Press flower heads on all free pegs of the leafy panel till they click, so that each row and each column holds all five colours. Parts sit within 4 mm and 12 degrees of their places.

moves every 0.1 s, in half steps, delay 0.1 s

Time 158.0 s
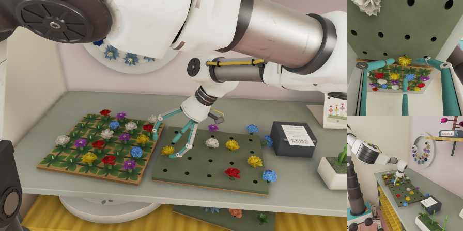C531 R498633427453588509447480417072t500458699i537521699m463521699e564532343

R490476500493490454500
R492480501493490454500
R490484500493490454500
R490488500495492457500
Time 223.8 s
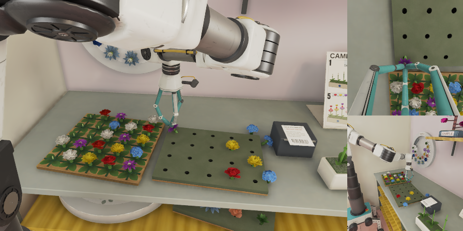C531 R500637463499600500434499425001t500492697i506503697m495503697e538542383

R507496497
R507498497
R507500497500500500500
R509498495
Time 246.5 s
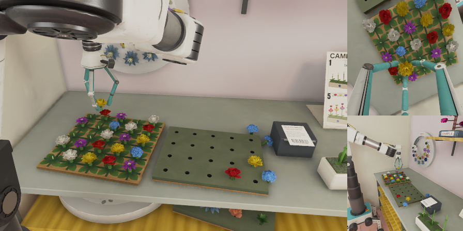C531 R434619467500600499408500461040t500473700i523513699m477513699e501543405

R475498504502508500500
hold
hold
hold
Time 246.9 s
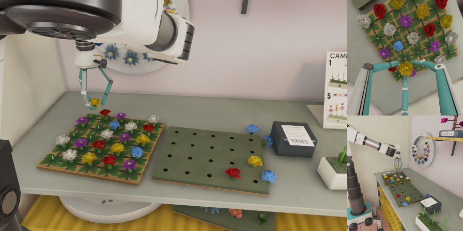C531 R431619468500600500407500464040t500473700i523513699m477513699e499543406

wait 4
R498516498
R498538498
R498562498
R498574498
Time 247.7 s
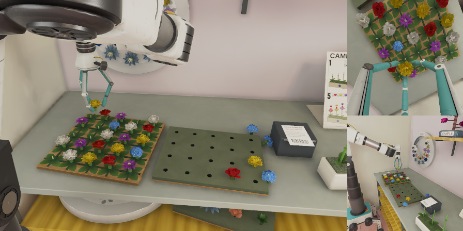C531 R431622468500600500407500464040t500473700i523513699m477513699e498544405

R498574498
R498564498
R498544498
R498528498
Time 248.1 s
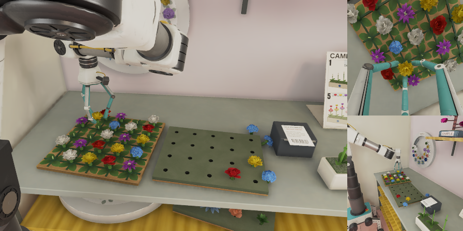C531 R431635468500600500407500464040t500473700i523513699m477513699e495549403

R498512498
hold
hold
hold
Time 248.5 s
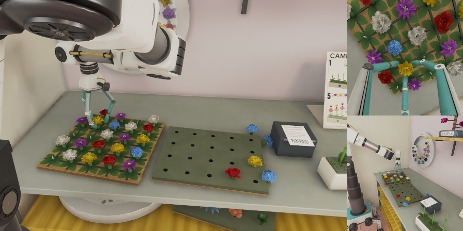C531 R431639468500600500407500464040t500473700i523513699m477513699e494551402

hold
hold
hold
R498500498t500495500i505503500m495503500
R498502498t500491500i508505500m492505500
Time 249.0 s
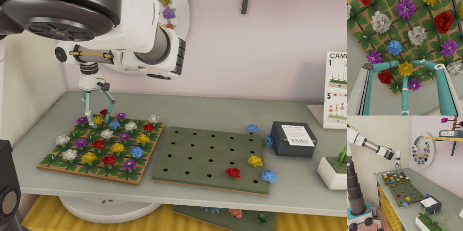C531 R431639468500600500407500464041t500473700i523513699m477513699e494551402

hold
hold
hold
R498496500
R498494500
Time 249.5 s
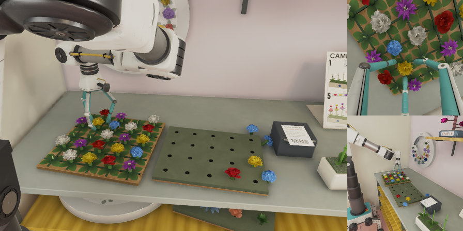C531 R431639468500600500407500464059t500464700i531518699m469518699e494551402

R498490500
R498484498
R498476498
R498470498
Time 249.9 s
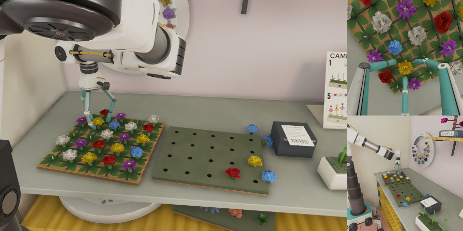C531 R431638468500600500407500464059t500464700i531518699m469518699e494551402

R498466498t500503500i498499500m502499500e509482508
R498472498t500509500i493496500m507496500
R498482498t500512500i490494500m510494500
R496492497t500512500i490494500m510494500
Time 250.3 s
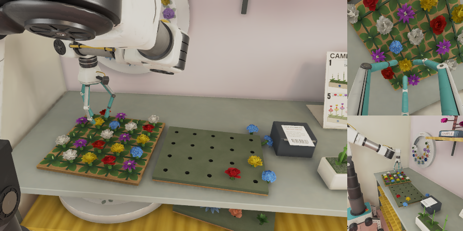C531 R431633468500600500407500464048t500470700i526515699m473515699e496548403

R496494497t500512500i490494500m510494500
Rt500511500i490494500m510494500
R498496498t500506500i496498500m504498500
R498498498t500503500i496498500m504498500
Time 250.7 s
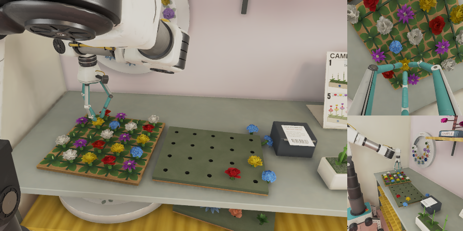C531 R431632468500600500407500464017t500487700i513507699m486508699e496548404

R498502500t500504499i496498499m504498499
R498504500t500509497i490494496m510494496
R498506498t500501500i499500500m501500500
R498508498t500497501m498501501
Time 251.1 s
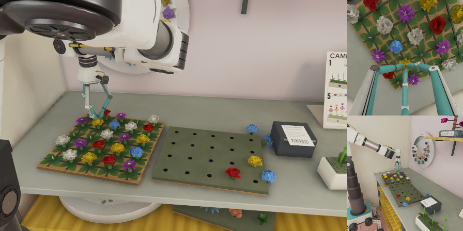C531 R431633468500600500407500464003t500492698i507504697m493504697e496548404

R496512497t500495502
R496514497t500497501
R497518495i502501501m499501501
hold
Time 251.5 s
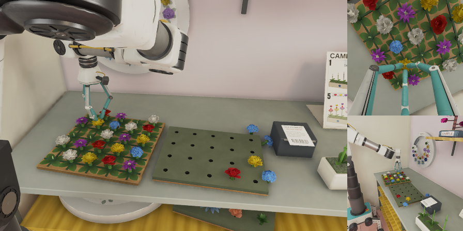C531 R431633468500600500407500464011t500487700i510505698m490505698e496548404

R499516496i502502502m498502502
hold
Rt500504499i499500501m502500500
Rt500508497i493497498m507497498
R499514496i494498498
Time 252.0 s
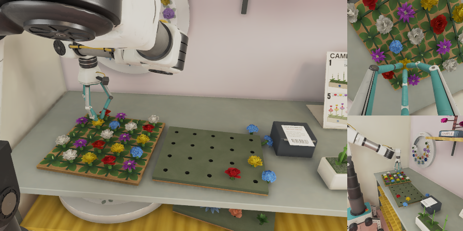C531 R431633468500600501407500464010t500487699i510505698m491505698e495549403

R499500494t500500499i500501500m500501500
R504484490t500487501i513508502m486508502
R526468480t500479501i521512503m478513502
R552454466t500481501i518511502m481512502
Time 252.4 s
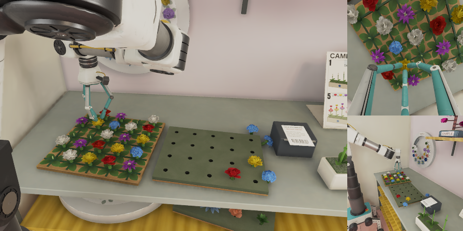C531 R432633468500600500407500464023t500480699i515509699m485508699e496549403

R583462451
R601476439i504502500m497502500
R614490431
R617494430e615488437
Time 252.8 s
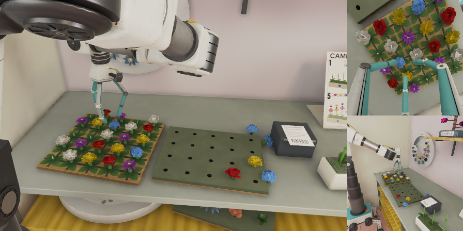C531 R447627459500600501407500464055t500466700i529517700m471517700e512547398

R615496429
R612498431
R612498431
R614498431
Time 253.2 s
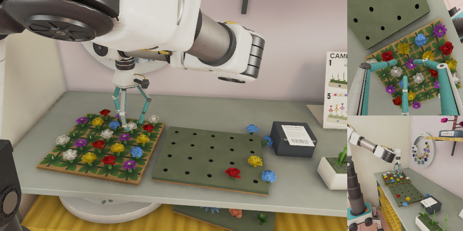C531 R468627447500600501407500464055t500466700i529517700m471517699e533545386

R614498431
R614498431
R614498431
R614498431
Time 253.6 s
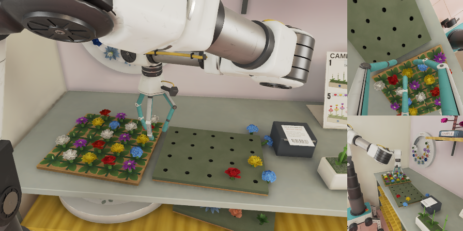C531 R492627433500600501407500464055t500466700i529517700m471517699e553539366

R614498431
R614496431
R615498429
R615498429
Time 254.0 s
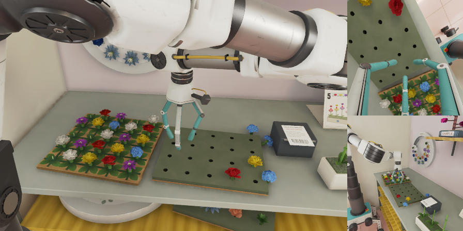C531 R510627423500600501407500464055t500466700i529517700m471517699e561533352

R615498429
R612496433
R607500436
R596504443
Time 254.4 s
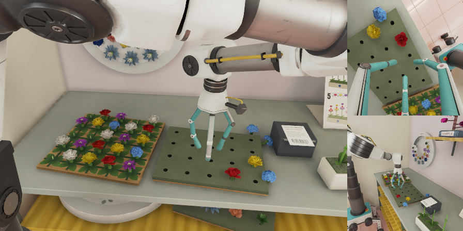C531 R531627410500600500407500464055t500466700i529517700m471517699e569522335

R576508454
R554510466
R530512478
R514510488
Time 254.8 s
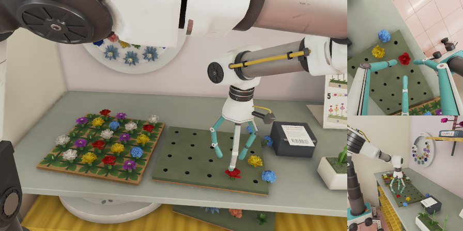C531 R544628403500600500407500464055t500466700i529517700m471517699e571514325

hold
hold
hold
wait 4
R500508500
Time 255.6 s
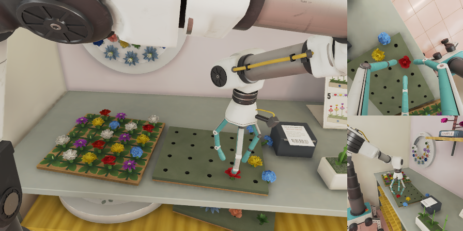C531 R546630402500600500407500464055t500466700i529517700m471517699e571514324

R504520503
R504532503
R502536502
R500540500
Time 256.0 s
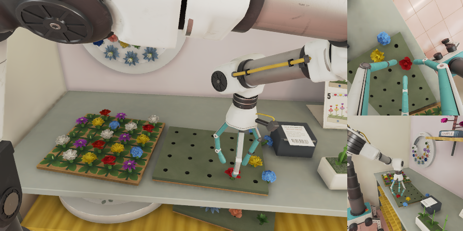C531 R546634402500600500407500464055t500466700i529517700m471517699e571515326

R500540500t500503500i497498500m502499500
R498532498t500505500i495497500m504498500
R498520498t500505500
R498508498t500502500
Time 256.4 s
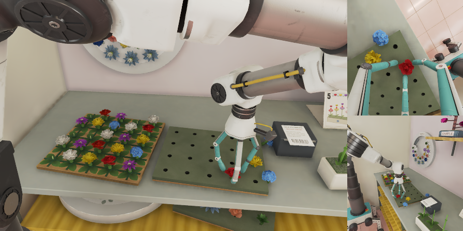C531 R547641402500600500407500464046t500471700i525514700m474515699e570519328

Rt500502500i498499500m502499500
Ri499500500
Rt500503500i498499500m502499500
Ri498499500m502499500
Ri497498500
Rt500501500i499499500
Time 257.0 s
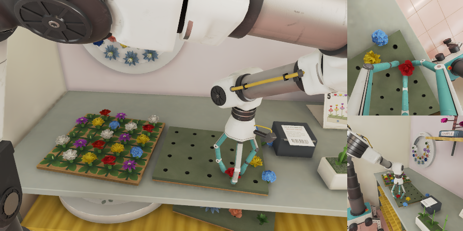C531 R547642402500600500407500464039t500474700i522513700m477513699e570519328

Rt500502500i498499500m501499500
Ri499500500m502499500
Ri498499500
Ri501500500
Ri501500500
Ri501500500
hold
R498490500
R498480500
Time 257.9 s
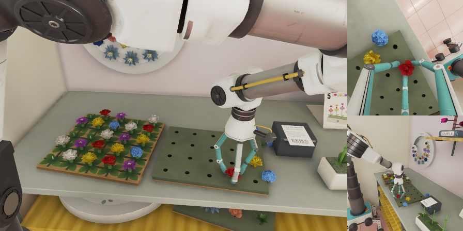C531 R547642402500600500407500464035t500476700i521512700m479512699e570519328

R498458500
R496438499
R485412504500498500500
R468396509500494500500
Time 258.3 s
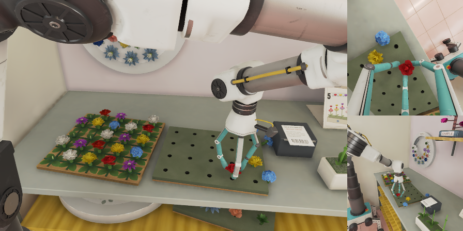C531 R547636403500600500407500464035t500476700i521512700m479512699e570517326

R438406520500492500500
R412428532498492500500
R390460541498492500500e490534561
R381480546498492500500
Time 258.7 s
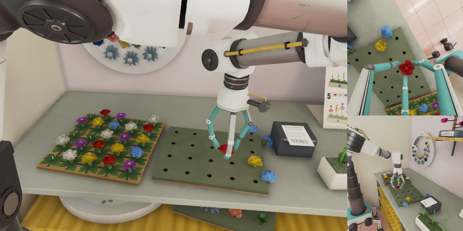C531 R538620406500600501408500461035t500476700i521512700m479512699e571514327

R379492547500492500500
R377496547500492500500
R377498545500492500500
R377498547500492500500
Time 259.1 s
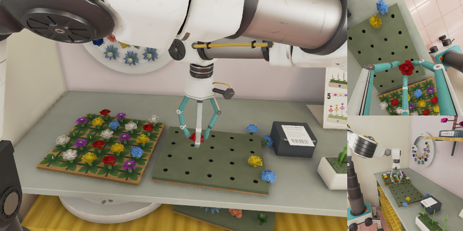C531 R517618414500600500410500456035t500476700i521512700m479512699e567524342

R379498545502492500500e453548590
R377498545502492500500e449542591
R379498545500492500500
R377498545500492502500
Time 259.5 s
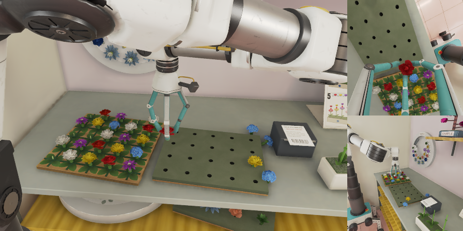C531 R495618423500600500413500451035t500476700i521512700m479512699e558533359

R379496547500492502500
R377498545500492500500
R377498545502492500500
R377498545502492500500
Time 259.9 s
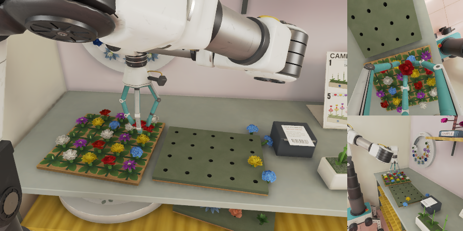C531 R471618433500600499415499447035t500476700i521512700m479512699e541542380

R379498545502492500500
R379496545500492500500
R379496545500492500500
R377496545502492500500
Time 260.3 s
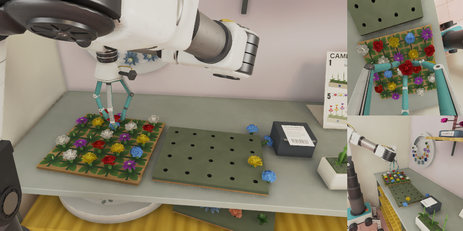C531 R449618441500600499418499442035t500476700i521512700m479512699e523545393

R379498545502492500500
R379498545502492500500
R386498542502492500500
R397496538502492500500
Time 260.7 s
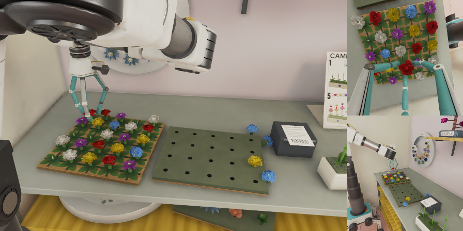C531 R428618450500600499421499438035t500476700i521512700m479512699e503546403

R418496529502492500500
R438498520502492500500
R461498514502494500500
R476498508502494500500
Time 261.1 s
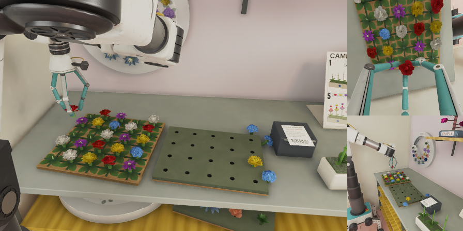C531 R414618455500600499424500435035t500476700i521512700m479512699e492545406

hold
hold
hold
hold
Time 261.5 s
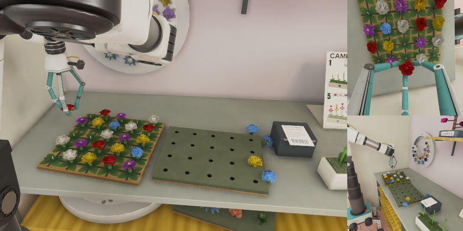C531 R412618456500600500426500433035t500476700i521512700m479512699e489544407

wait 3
R498516498
R498536498
R499560496
R498572498e490524488
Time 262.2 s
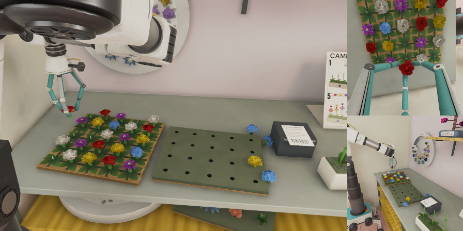C531 R412621456500600500426500433035t500476700i521512700m479512699e489546406

R498574498e488524488
R498564500500500500500e487520490
R496546497
R498528498
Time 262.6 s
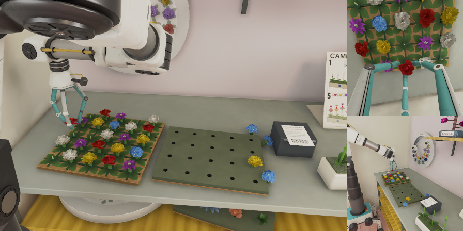C531 R412633456500600500426500433035t500476700i521512700m479512699e487550404

R498512498
hold
hold
hold
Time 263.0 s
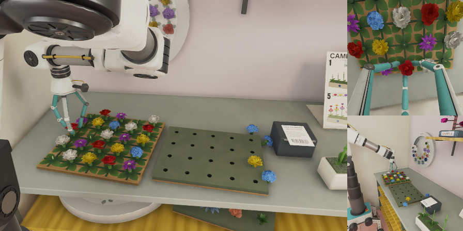C531 R412637456500600500426500433035t500476700i521512700m479512699e486551404

hold
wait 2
R498500498t500494500i504503500m495503500
R498502498t500489500i509506500m491505500
Ri508505500
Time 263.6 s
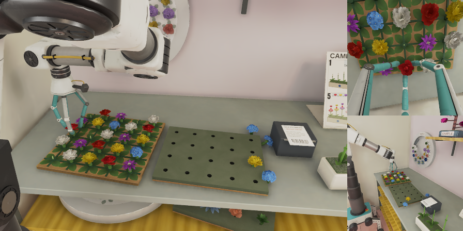C531 R412638456500600500426500433046t500470700i525514700m475515699e486552404

hold
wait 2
R498496500
R498494500
R498492500
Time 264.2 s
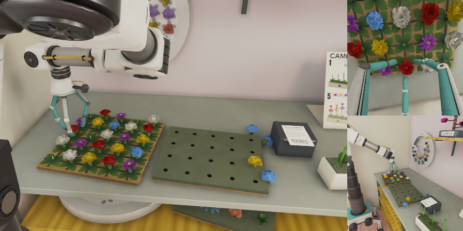C531 R412638456500600500426500433056t500465700i530517700m471517699e486552403

R498492498
R498488498
R498482498
R498476498
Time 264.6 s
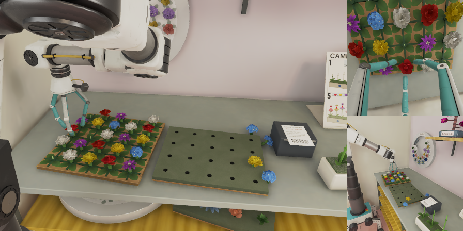C531 R412636456500600500426500433056t500465700i530517700m471517699e486551404

R498474498t500503500i497498500m502499500
R497478495t500509500i492495500m507496500
R497484493t500512500i489494500m510494500
Rt500512500i489494500m510494500
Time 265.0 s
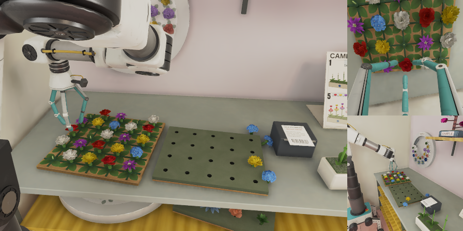C531 R412633456500600500426500433045t500472700i524514700m475515699e487550404

R499494496t500512500i489494500m510494500
Rt500502500i499499500m501499500
Rt500510497i488493496m512493496
R496500497t500503500i497498500m502499500
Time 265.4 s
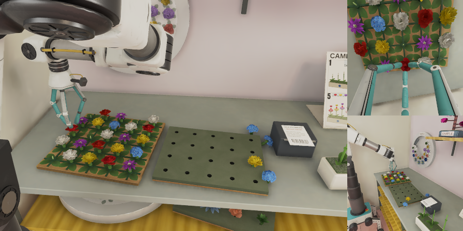C531 R412632455500600500426500433023t500482700i515509700m484509699e487550404

R498502498t500504501m503499501
R498506498t500500501i499499500m500500501
R498506500t500514495i483490493m517490493
R498508500t500500499i501500500m501499500
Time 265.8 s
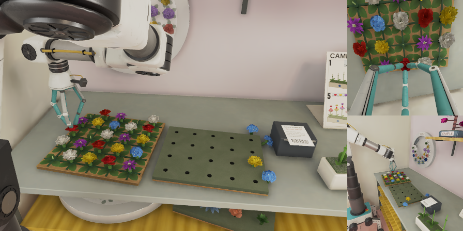C531 R412633455500600500426500433010t500488699i509505698m489506699e487550404

R498510498t500496501i505503502
R498514498i508505503
R498516498i505504503m495503503
Ri504503502m493503503
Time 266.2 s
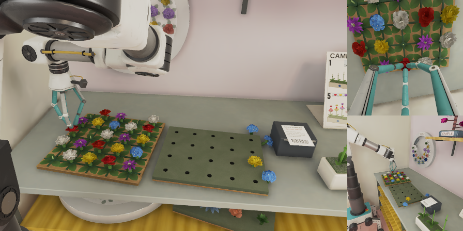C531 R411633456500600500426500433008t500488699i511505698m495504697e487550404

Ri502503502m492503504
Rm490504505
Rt500502499i496499499m497501502
Rt500507498i490495496m503497500
R501512496t500508497i487493495m505496499
R503500496t500501499i493497497m499500501
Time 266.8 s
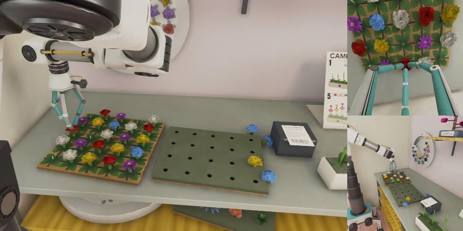C531 R411633456499600500426499433008t500489698i513506699m495504696e487550404

R507484495t500489501i506504500m487507503
R528468488t500480502i515509502m478512504
R554456480500498500500t500482502i516510503m481511503
R586464469i509506501
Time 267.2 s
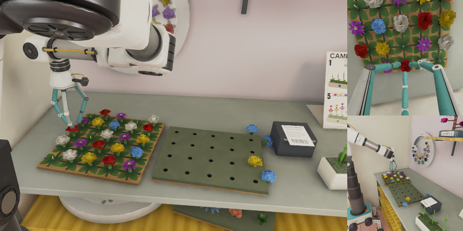C531 R416629454500600500426500433040t500473699i522513699m478513699e493549404

R607476463500496500500
R620490458
R622494457500496500500i501500500
R622498457
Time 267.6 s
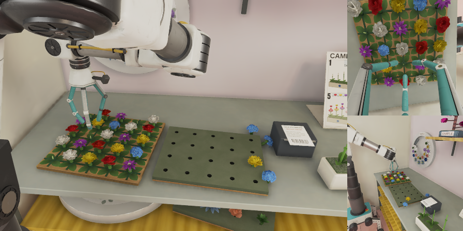C531 R434627448499600500427500431046t500470700i525515699m475515700e508549399

R620498459e608480446
R620498459498498500500
R620498459498496498500
R620498459
